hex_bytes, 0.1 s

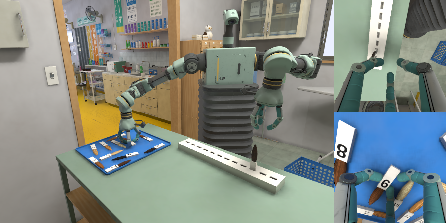R -217 483 1002, 1 100 -2, -75 0 -67, 31, tips 0 -26 132, 21 12 132, -16 10 132. L 351 287 728, -5 99 13, 13 -12 98, 34, tips 0 25 147, 22 -12 147, -21 -12 146. Base. Camera 487, -1 29 96, 100 3 0

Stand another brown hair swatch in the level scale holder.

8138017CF8017FC7E4CED8008297FD7E07EF7E87E68137FF7F58138087F28747B7C39800800800800800800800800800800800800
